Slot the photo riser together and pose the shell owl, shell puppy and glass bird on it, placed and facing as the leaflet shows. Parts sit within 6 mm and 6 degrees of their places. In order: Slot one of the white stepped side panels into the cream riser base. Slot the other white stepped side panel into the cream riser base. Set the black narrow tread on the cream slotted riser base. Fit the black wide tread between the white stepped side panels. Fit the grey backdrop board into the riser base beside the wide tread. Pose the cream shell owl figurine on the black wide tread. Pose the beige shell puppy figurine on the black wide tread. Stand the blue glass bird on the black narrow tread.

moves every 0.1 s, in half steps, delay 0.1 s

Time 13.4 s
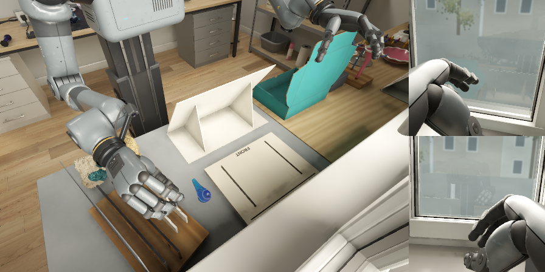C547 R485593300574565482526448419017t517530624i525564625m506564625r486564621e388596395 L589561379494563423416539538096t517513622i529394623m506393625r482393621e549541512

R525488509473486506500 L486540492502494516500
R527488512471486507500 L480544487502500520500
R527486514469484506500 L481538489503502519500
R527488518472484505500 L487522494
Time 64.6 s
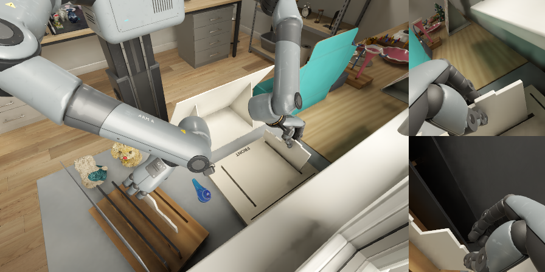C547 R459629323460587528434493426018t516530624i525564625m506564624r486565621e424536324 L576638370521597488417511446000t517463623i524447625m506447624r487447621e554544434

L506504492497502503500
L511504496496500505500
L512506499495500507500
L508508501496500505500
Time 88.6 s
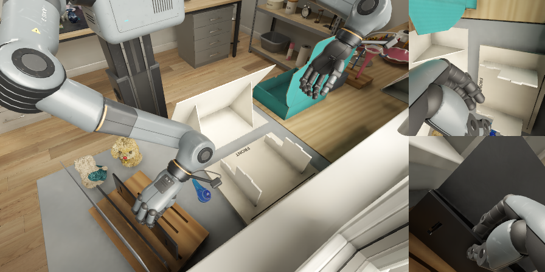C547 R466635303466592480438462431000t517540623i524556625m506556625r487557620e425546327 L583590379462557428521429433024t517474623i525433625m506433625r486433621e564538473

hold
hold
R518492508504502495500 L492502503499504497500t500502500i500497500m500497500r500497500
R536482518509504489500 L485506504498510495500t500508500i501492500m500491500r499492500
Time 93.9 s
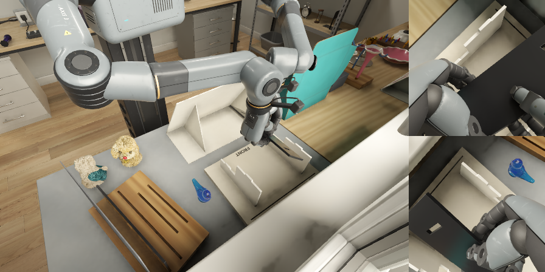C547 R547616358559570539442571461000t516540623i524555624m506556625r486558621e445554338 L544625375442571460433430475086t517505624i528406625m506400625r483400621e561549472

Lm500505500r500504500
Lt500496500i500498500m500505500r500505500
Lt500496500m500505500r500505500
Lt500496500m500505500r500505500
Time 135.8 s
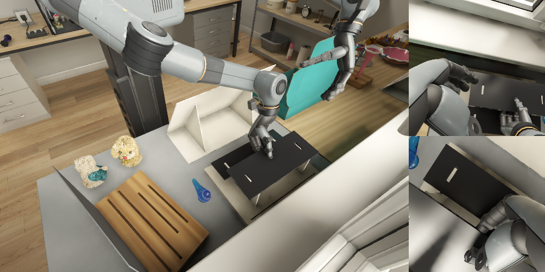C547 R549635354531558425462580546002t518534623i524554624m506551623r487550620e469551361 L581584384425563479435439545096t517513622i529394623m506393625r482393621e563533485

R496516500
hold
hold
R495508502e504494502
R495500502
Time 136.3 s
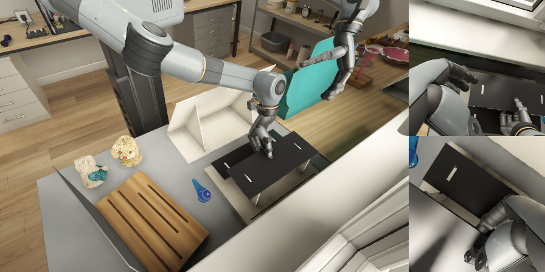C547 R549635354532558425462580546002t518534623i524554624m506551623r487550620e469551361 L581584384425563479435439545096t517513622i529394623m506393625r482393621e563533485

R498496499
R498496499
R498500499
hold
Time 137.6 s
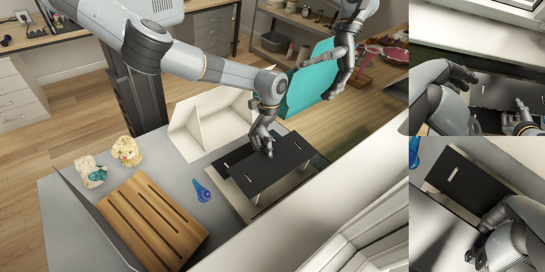C547 R549634354531559426462579547002t518534623i524554624m506551623r487551620e469549359 L581584384425563479435439545096t517513622i529394623m506393625r482393621e563533485

R493514506
R494514504
R494516504
R497518503
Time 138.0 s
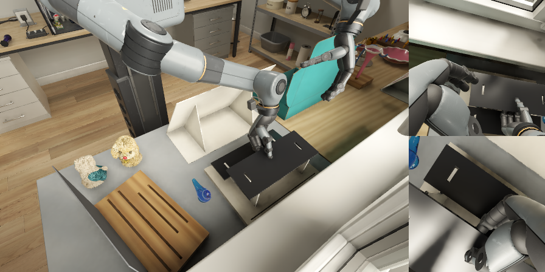C547 R548634354532559425462580547002t518534623i524554624m506551623r487551620e469550359 L581584384425563479435438545096t517513622i529394623m506393625r482393621e563533485

R497518503
hold
R496516500
hold
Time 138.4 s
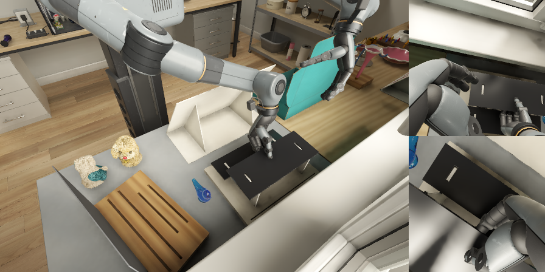C547 R549635354532558425463580547002t518534623i524554624m506551623r487550620e469550360 L581584384425563479435439545096t517513622i529394623m506393625r482393621e563533485

hold
R495510502508500506500t505540480i498478489m500492495
R497504503505500504500t504534486i498481492m500494497r500498499
R497500503503500503500t503528490i499485495m500496498
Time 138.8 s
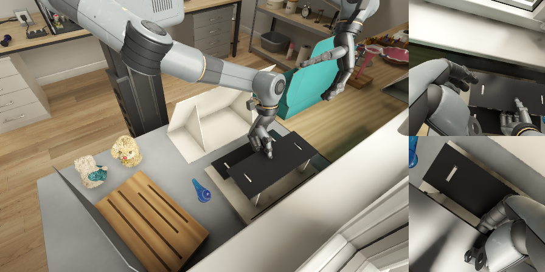C547 R549635354532557425463581546002t518534623i524554624m506551623r487551620e469550360 L581584384425563479435438545096t517513622i529394623m506393625r482393621e563533485

R496498505504500502500t502524492i499488496m500497498r500499500
R496498505t502521493i499488495m500497498
R495502507505500504500t502520494i499489496m500498499
R495504507t501518494i499491496
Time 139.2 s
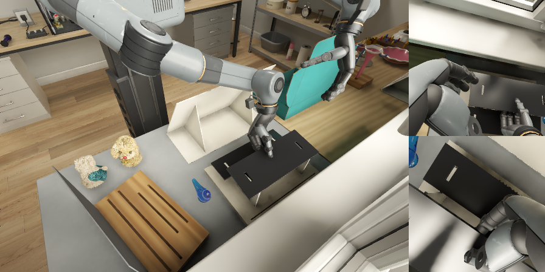C547 R549633355533556424464582545003t518533624i524554625m506552624r487551620e469549359 L581584384425563479435438545096t517513622i529394623m506393625r482393621e563533485

R495504507t501518495i499492497m500498499
Rt501517495
Ri499493497
R496504505t501516495m500499499
Ri499493498
R496506505
R496508505r500499500
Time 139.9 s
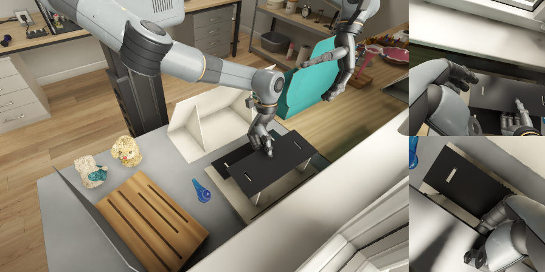C547 R548634355532557424463581546004t518533624i524554625m506552624r487551620e469549359 L581584384425563479435438545096t517513622i529394623m506393625r482393621e563533485

R496510505
R496512505
R496512505t502517495
R496512505
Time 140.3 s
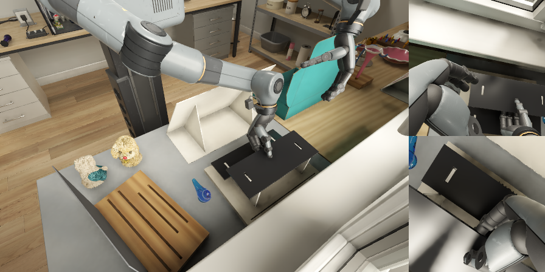C547 R548635355532557424464581546006t517531624i524555625m506552623r487551621e469550359 L581584384425563479435438545096t517513622i529394623m506393625r482393621e563533485

R496512505
R496510505
R497508503
R497508503i499490496m500501500
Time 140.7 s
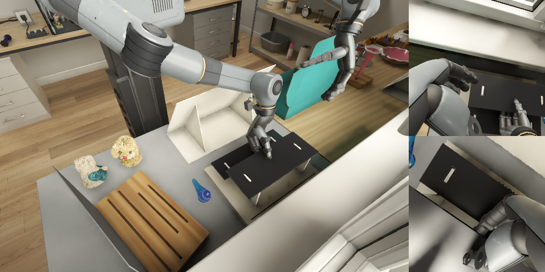C547 R548636356533557424464581545007t518530624i524556626m506552623r487551621e469551360 L581584384425563479435438545096t517513622i529394623m506393625r482393621e563533485

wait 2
Rm500499500
hold
R498504504
R502502505
R504502506
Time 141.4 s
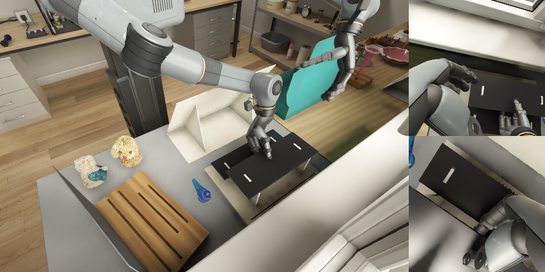C547 R548636356533557424464581545007t518530625i524556625m506552624r487551621e469551360 L581584384425563479435438545096t517513622i529394623m506393625r482393621e563533485

R504502506
hold
hold
hold
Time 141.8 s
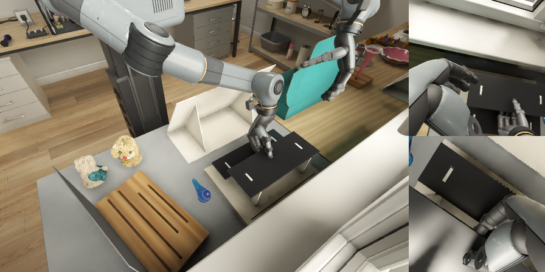C547 R549636356533557424464581545007t518530625i524556625m506552624r487551621e470551361 L581585384425563479435438545096t517513622i529394623m506393625r482393621e563533485

Rt500509498i500495499
R497500501t501500500i500499500
Rt500499500i500501500m500501500r500501500
Rt500499500i500501499m500502500r500502500
Rt500499499i500501499m500503500r500503500
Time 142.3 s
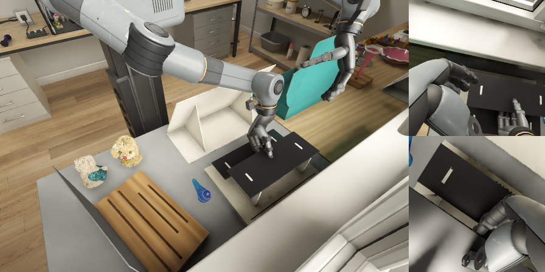C547 R549636357532558425463581546011t518528625i524558626m506552624r487551621e470551361 L581585384425563479435438545096t517513622i529394623m506393625r482393621e563533485

Rt500498499i500502499m500504500r500504500
Rt499497499i501507500m500509501r499509500
R500500500t499498500i501506500m500509501r499509500
Rt499501500r499508500
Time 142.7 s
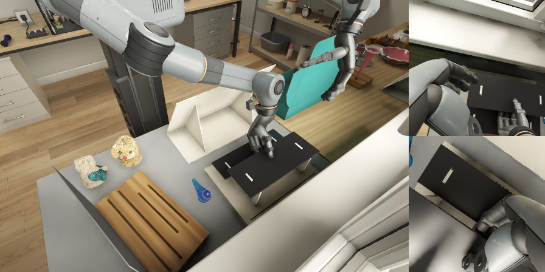C547 R549636357532558425463580547019t518525624i525562625m506559624r486558621e470551361 L581584384425563479435438545096t517513622i529394623m506393625r482393621e563533485

Rt499504500i500501500
hold
R497496503504500502500r500501500
R494492508505500504500t500503499
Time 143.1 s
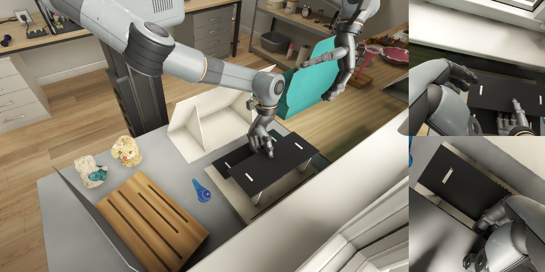C547 R548636357532559426462580547020t517528624i525564625m506564625r486564621e469551361 L581584384425563479435438545096t517513622i529394623m506393625r482393621e563533485

R492492514508500506500
R489494519510500507500t500501500
R488498519512500507500
R486498518512500507500
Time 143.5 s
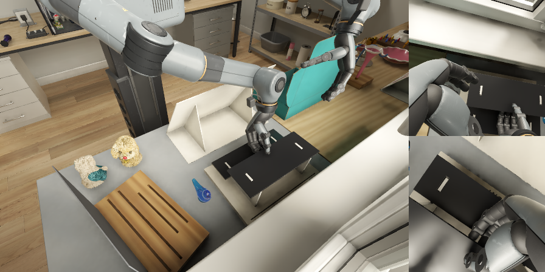C547 R547635360529565430459575552018t517530623i525564625m506564625r486564621e469550360 L581585384425563479435438545096t517513622i529394623m506393625r482393621e563533485

R489498515510500507500
R490498513508500506500
hold
hold
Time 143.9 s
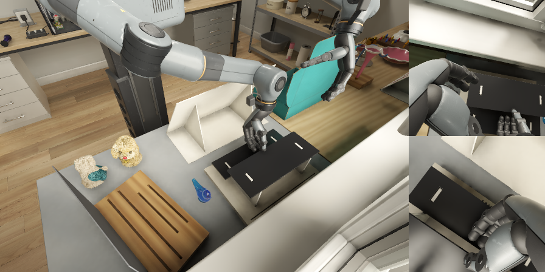C547 R544635364526571435456569557018t517530624i525564625m506564625r486564621e469550359 L581585384425563479435438545096t517513622i529394623m506393625r482393621e563533485

hold
R497486503503504499500
R493474506503508497500
R492480503502514495500
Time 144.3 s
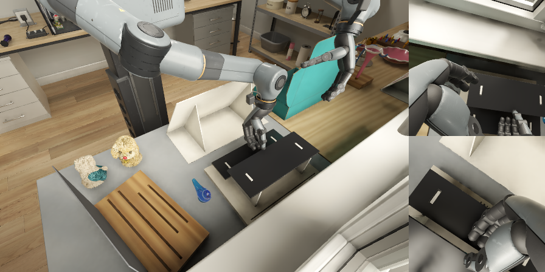C547 R544632364525572435458569559018t517530624i525564625m506564625r486564621e468549357 L581585384425563479435438545096t517513622i529394623m506393625r482393621e563533485

R493492501505516493500e490492483
R490498502507520490500
R490496502507524488500
R489496500507526488500
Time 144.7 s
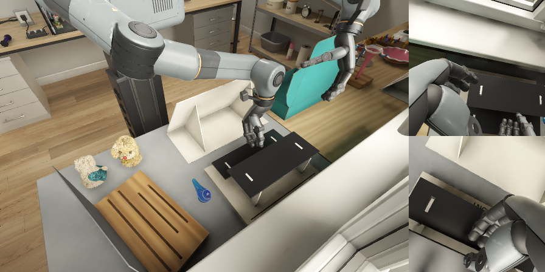C547 R542631365521572434470569566018t517530624i525564625m506564625r486564621e466548353 L581585384425563479435438545096t517513622i529394623m506393625r482393621e563533485

R490492498507528488500
R491490496507530488500
R491490496510530487500
R492488494508528486500
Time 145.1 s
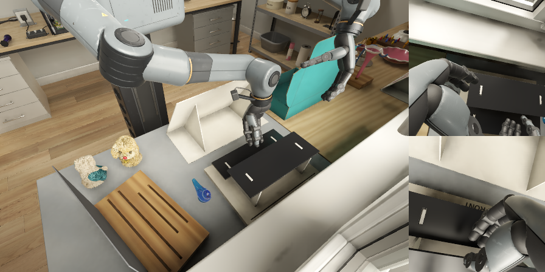C547 R540629364514575435492566574018t517530624i525564625m506564625r486564621e461549348 L581585384425563479435438545096t517513622i529394623m506393625r482393621e563533485

R491488492508530486500
R490486489508530486500
R490484487508530486500
R491484485507530488500
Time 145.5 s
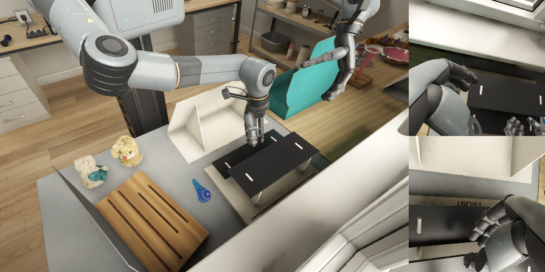C547 R537626362508577437517561577018t517530624i525564625m506564625r486564621e455550343 L581585384425563479435438545096t517513622i529394623m506393625r482393621e563533485

R491482485507532488500
R489482484508532486500e469496476
R490482483506530485500e468498477
R489482480506530485500
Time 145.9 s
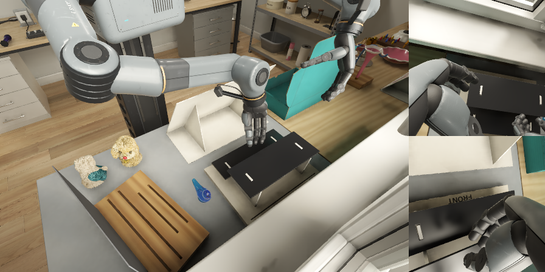C547 R535623359501581441541554574018t517530624i525564625m506564625r486564621e448551338 L581585384425563479436438545096t517513622i529394623m506393625r482393621e563533485

R489482480508532486500
R487480479508532486500
R488480477506532485500
R488480477506530487500
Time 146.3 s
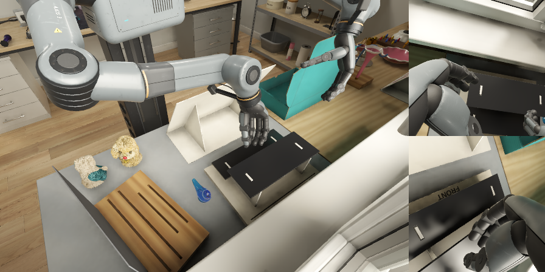C547 R532619355496584446563544564018t517530624i525564625m506564625r486564621e440552334 L581584384425563479435438545096t517513622i529394623m506393625r482393621e563533485

R488480477508530486500
R486480477508532486500
R484482476506532485500
R486480477506530485500
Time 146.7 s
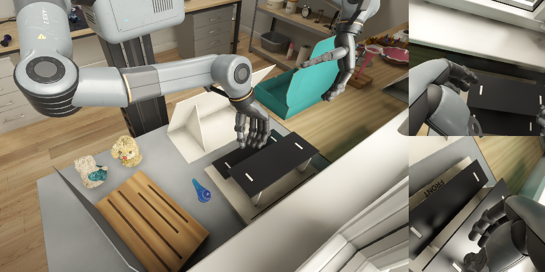C547 R529614350493587452581533549018t517530624i525564625m506564625r486564621e432554331 L581585384425563479435438545096t517513622i529394623m506393625r482393621e563533485

R485482478506530485500
R485482478506532485500
R484482476507532484500
R484482478509530484500
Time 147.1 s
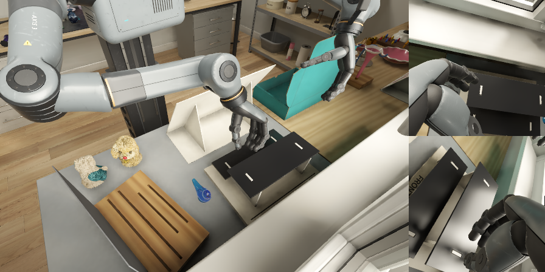C547 R526610345493591458594520529018t517530624i525564625m506564625r486564621e423556330 L581585384425563479435438545096t517513622i529394623m506393625r482393621e563533485

R484484478509530484500
R483486479507530484500
R484486482507530484500
R485486480509530484500e468508503
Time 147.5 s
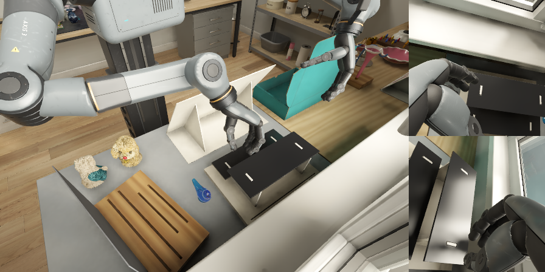C547 R523607341496594465600507507018t517530624i525564625m506564625r486564621e415559331 L581585384425563479435438545096t517513622i529394623m506393625r482393621e563533485

R486488483509528484500
R486490483509528484500 L500500500
R485492485510528482500
R486494487510528482500
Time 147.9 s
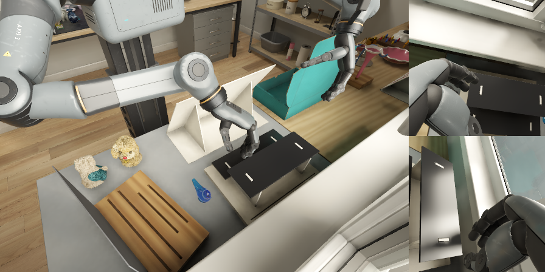C547 R519604337503596473598493483018t517530624i525564625m506564625r486564621e406563333 L581585384425563479435438545096t517513622i529394623m506393625r482393621e563533485

R486496487512528483500
R488496488512528483500
R488498488512528483500
R487500490512528483500
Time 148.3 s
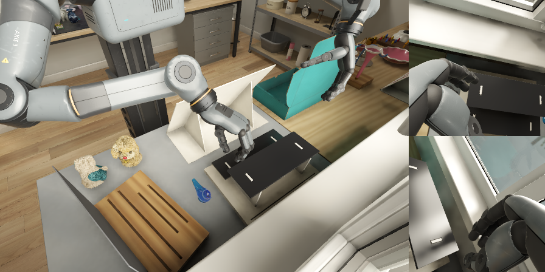C547 R517603335510597480592484464018t517530624i525564625m506564625r486564621e402567336 L581584384425563479435438545096t517513622i529394623m506393625r482393621e563533485

R486500492512526483500
R489500491512526483500
R489500491514526482500
R488500488514526482500e480518520
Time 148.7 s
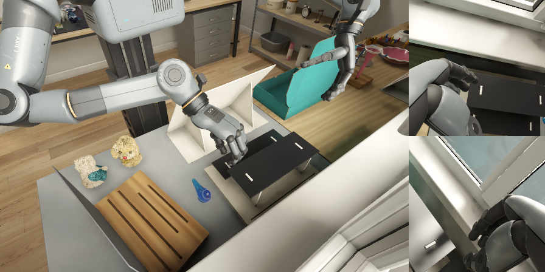C547 R515603333519597486580477444018t517530624i525564625m506564625r486564621e397573341 L581584384425563479435438545096t517513622i529394623m506393625r482393621e563533485

R486498487514526484500e481516518
R484498486514528484500e481518522
R483496484514528484500
R482494481512526483500
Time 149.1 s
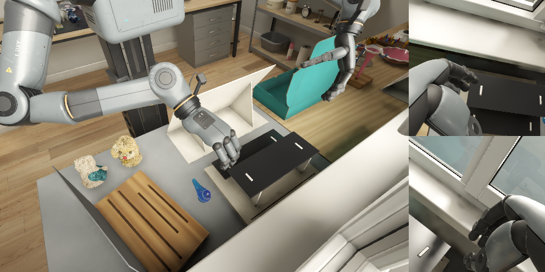C547 R511603330531595492561474425018t517530624i525564625m506564625r486564621e392577347 L581584384425563479435438545096t517513622i529394623m506393625r482393621e563533485

R478492480512528483500
R477492477512528483500
R475490476512528483500
R471488472512528483500
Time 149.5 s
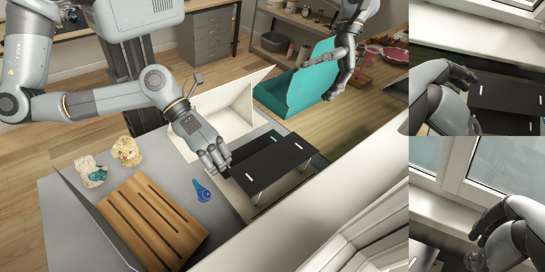C547 R507601325540591493543475413018t517530624i525564625m506564625r486564621e388580352 L581584384425563479435438545096t517513622i529394623m506393625r482393621e563533485

R467488470512528483500
R465488470511530485500e481510522
R462486468509530484500e482508521
R458484466509530484500e481508524
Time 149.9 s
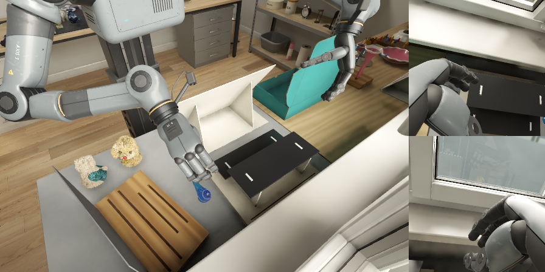C547 R500598319550586491519479404018t517530624i525564625m506564625r486564621e384583358 L581585384425563479435438545096t517513622i529394623m506393625r482393621e563533485

R454486465508530486500e482508527
R452484464506530485500e481508529
R448484464506530485500e479506528
R444484464505532485500e479506528
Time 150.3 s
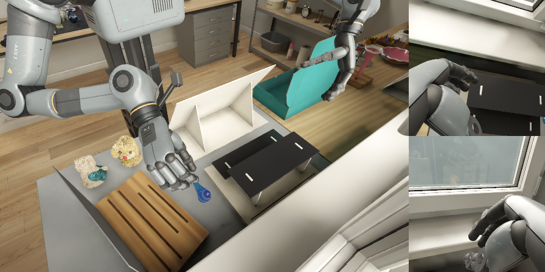C547 R490594311557581484495484401018t517530624i525564625m506564625r486564621e380585364 L581584384425563479435438545096t517513622i529394623m506393625r482393621e563533485

R441484465505532485500
R438482466504530486500
R436482467504530486500
R433484468502532486500e483502530
